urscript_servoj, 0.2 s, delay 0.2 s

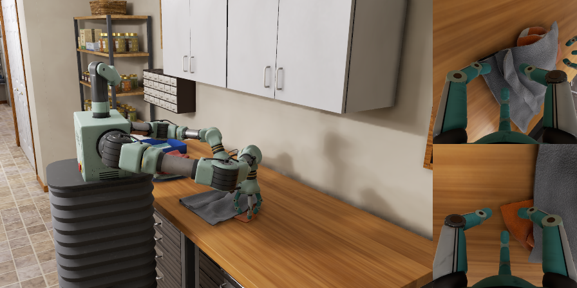R joints 79 37 -85 87 -135 109 125, 548 -225 41, -2 -4 -100, 34 94 -4, 52, tips 0 -34 146, 29 17 146, -30 17 147. L joints 72 31 -76 80 -109 73 -53, 603 70 59, 14 -54 -83, 21 -80 56, 57, tips 0 36 146, 31 -18 147, -31 -18 147. Torso joints 480. Base. Camera -171 -1560 765, 38 88 -28, 92 -39 1
servoj([1.3732, 0.6402, -1.4858, 1.5214, -2.3541, 1.9040, 2.1867]) # right
rq_move(162) # right
set_thumb([0.000, -0.034, 0.146]) # right
set_index([0.029, 0.017, 0.146]) # right
set_middle([-0.030, 0.017, 0.147]) # right
servoj([1.2544, 0.5450, -1.3304, 1.3998, -1.8951, 1.2723, -0.9293]) # left
rq_move(153) # left
set_thumb([0.000, 0.036, 0.146]) # left
set_index([0.031, -0.018, 0.147]) # left
set_middle([-0.031, -0.018, 0.147]) # left
set_torso([0.480])
set_base([0.000, 0.000, 0.0000])

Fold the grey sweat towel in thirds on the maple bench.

servoj([1.3568, 0.6399, -1.4848, 1.5293, -2.3613, 1.8929, 2.2006]) # right
set_index([0.030, 0.017, 0.146]) # right
servoj([1.2384, 0.5426, -1.3294, 1.3871, -1.8908, 1.2580, -0.9458]) # left
set_thumb([0.000, 0.037, 0.146]) # left
set_index([0.032, -0.018, 0.147]) # left
set_middle([-0.032, -0.018, 0.146]) # left
set_base([0.000, 0.000, -0.0003])
